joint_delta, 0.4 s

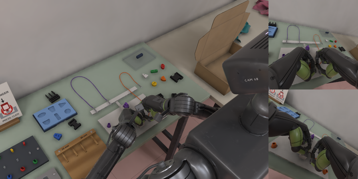R joints 16 18 -52 131 -9 -93 56, 379 -28 36, 16 15 -98, 99 0 16, 0, tips 18 37 107, 19 52 108, 7 46 62, -10 43 56, -22 42 51. L joints 32 44 -63 127 26 -47 100, 374 -7 52, -10 -79 -60, -99 0 16, 0, tips 17 -41 105, 19 -50 107, 7 -45 63, -10 -43 56, -22 -42 51. Torso joints 392. Base. Camera -49 461 901, 48 -47 -74, -63 -77 8

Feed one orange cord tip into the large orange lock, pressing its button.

R502488492492491497501501t499504498i501495496r500500501l500500500 L498501499499500502500500t504479485i505519484m500501500r500500500l500500500 B500500500
